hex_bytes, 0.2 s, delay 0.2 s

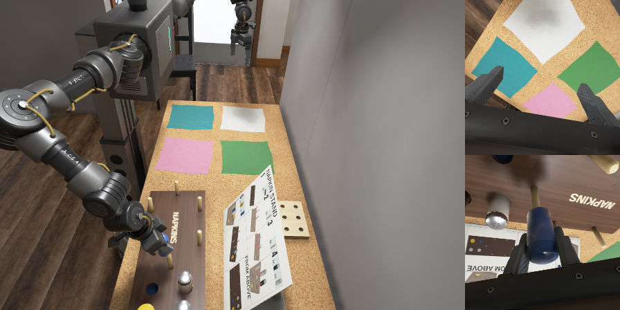R -150 767 481, 36 90 24, -54 -1 84, 35. L 69 553 1387, 0 100 0, 53 0 -85, 110. Base. Camera 934, 4 65 76, 100 -6 0

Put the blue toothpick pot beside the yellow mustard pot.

958767853800800800C47800800800800800800000800800800
